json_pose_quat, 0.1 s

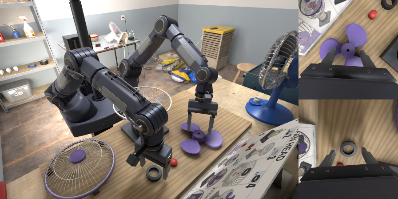R 617 -75 52, 0 0 -100, -95 -32 0, 80. L 609 176 68, 25 -35 -90, -81 -59 0, 72. Base. Camera 881 -280 565, -66 50 -56, 62 78 -4
{"right": {"position": [0.617, -0.075, 0.052], "rotation": [0.001, -0.814, 0.581, 0.000], "gripper": 0.080}, "left": {"position": [0.609, 0.176, 0.068], "rotation": [0.102, 0.870, -0.441, 0.196], "gripper": 0.072}, "base": [0.000, 0.000, 0.000]}

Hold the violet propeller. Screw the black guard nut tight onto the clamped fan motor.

{"right": {"position": [0.616, -0.075, 0.040]}, "left": {"position": [0.612, 0.172, 0.058], "rotation": [0.099, 0.869, -0.442, 0.199]}}
